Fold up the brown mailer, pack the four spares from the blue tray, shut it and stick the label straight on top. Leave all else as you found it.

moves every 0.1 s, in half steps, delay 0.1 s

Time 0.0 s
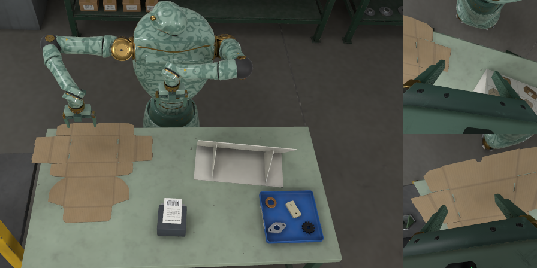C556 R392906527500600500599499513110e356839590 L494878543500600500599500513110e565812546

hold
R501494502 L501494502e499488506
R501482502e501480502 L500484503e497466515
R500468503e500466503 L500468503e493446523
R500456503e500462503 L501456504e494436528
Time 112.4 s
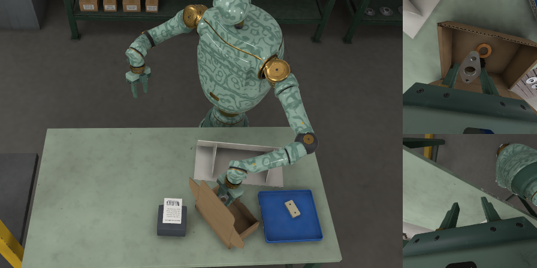C556 R457885562508596473569514571051e459867639 L554905440485598488561500420047e627835471

L491584505
L504582502
L504570502
L503546500
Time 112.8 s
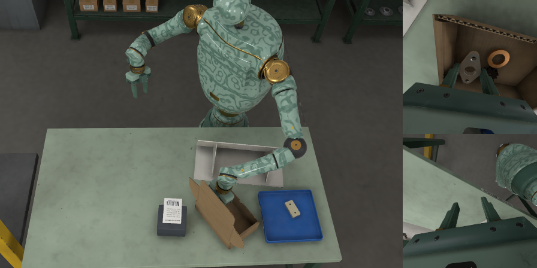C556 R457885562508596473569514571051e459867639 L549923441485598488562500421047e620844472

L504522499500500500511
L504506499
hold
L503502500
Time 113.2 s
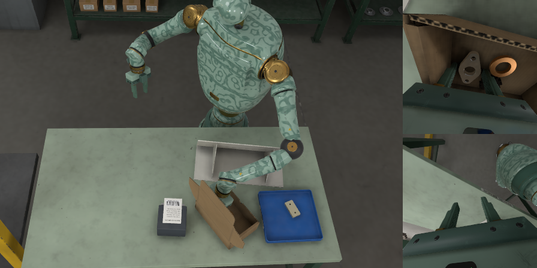C556 R457885562508596473569514571051e459867639 L549929441485598488562500421058e618847473

hold
hold
L503464500
L503424500
L502396499
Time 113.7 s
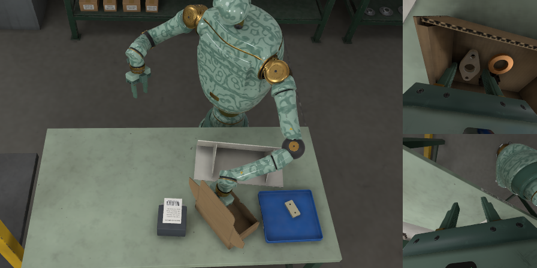C556 R457885562508596473569514571051e459867639 L549924441485598488562500421058e619846473

L510390500500496500500
L547414501500480500500
L589450504502462499500
L619476503503450500500
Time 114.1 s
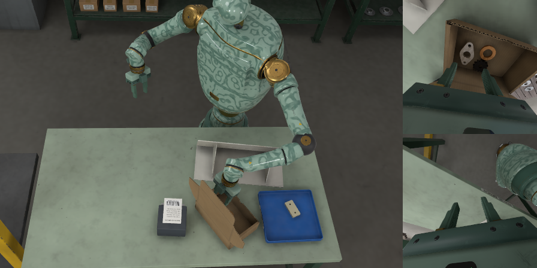C556 R457885562508596473569514571051e459867639 L556905441486598486569499428058e628836471

L629494503503444500500
L629502503502442499500
L631502504502444499500
L631502504500444500500
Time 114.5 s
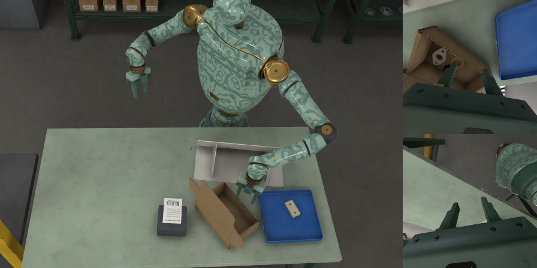C556 R457885562508596473569514571051e459867639 L583903442493598482593500462058e647826478

L631502504500444500500
L631502504502444499500
L629502506502444499500
L626502505502446499500e537458544
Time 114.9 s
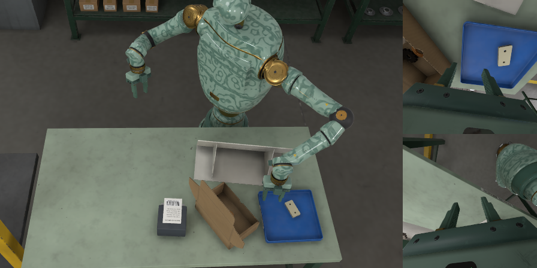C556 R457885562508596473569514571051e459867639 L611904443500598481600500504058e660814489

L623504505500448500500
L598520505500458500500
L565534505502472499500
L531524501
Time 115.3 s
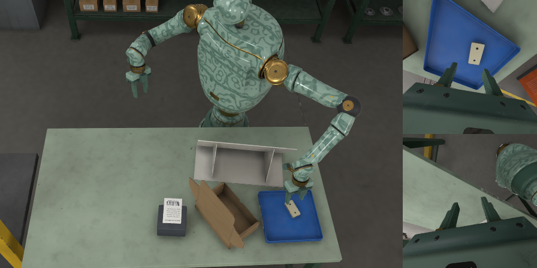C556 R457885562508596473569514571051e459867639 L635907444507598482593501538058e666807496

L510508500
L501500502499500498500
hold
L500500500500500500500
